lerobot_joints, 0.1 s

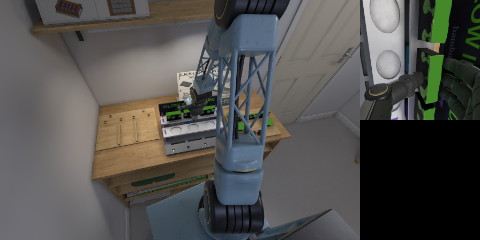R joints 22 29 5 131 -19 -1 11, 618 -161 1018, 36 -6 -93, 92 -16 37, 32, tips 0 -7 173, 30 48 178, 0 49 178, -30 49 178. Torso joints 634. Base. Camera 11 174 1781, 59 -25 -77, -38 -92 0
{"j1.pos": 22.0, "j2.pos": 28.7, "j3.pos": 5.3, "j4.pos": 130.7, "j5.pos": -19.1, "j6.pos": -0.8, "j7.pos": 11.5, "grip.pos": 21, "thumb_x.pos": 0.0, "thumb_y.pos": -6.6, "thumb_z.pos": 173.2, "index_x.pos": 30.3, "index_y.pos": 48.4, "index_z.pos": 178.4, "middle_x.pos": 0.0, "middle_y.pos": 48.7, "middle_z.pos": 178.4, "ring_x.pos": -30.3, "ring_y.pos": 48.7, "ring_z.pos": 178.2, "t1.pos": 633.8, "forward.pos": 0.0, "left.pos": 0.0, "turn_left.pos": 0.0}

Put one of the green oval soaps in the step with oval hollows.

{"j1.pos": 23.4, "j2.pos": 28.0, "j3.pos": 6.8, "j4.pos": 130.6, "j5.pos": -19.1, "j6.pos": 0.4, "j7.pos": 11.5, "grip.pos": 23, "thumb_x.pos": 0.0, "thumb_y.pos": -20.7, "thumb_z.pos": 174.7, "index_x.pos": 30.3, "index_y.pos": 40.3, "index_z.pos": 178.4, "middle_x.pos": 0.0, "middle_y.pos": 40.5, "middle_z.pos": 178.4, "ring_x.pos": -30.3, "ring_y.pos": 40.5, "ring_z.pos": 178.2, "t1.pos": 634.1, "forward.pos": 0.0, "left.pos": 0.0, "turn_left.pos": 0.0}
